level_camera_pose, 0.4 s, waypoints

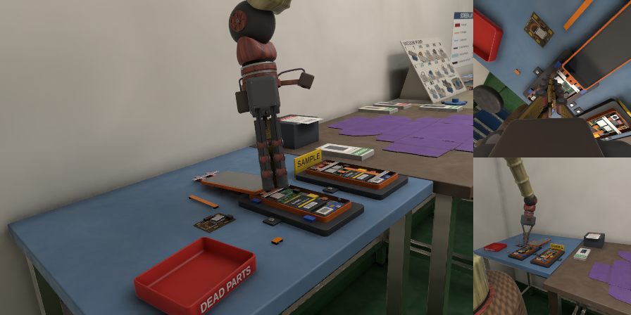R 50 230 630, 7 97 -23, 2 23 97, 0. Base. Camera 1088, -2 28 96, 100 8 0
R512557407507597477502523597000 B500500500

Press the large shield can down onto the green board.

R511558407520594472453535581000
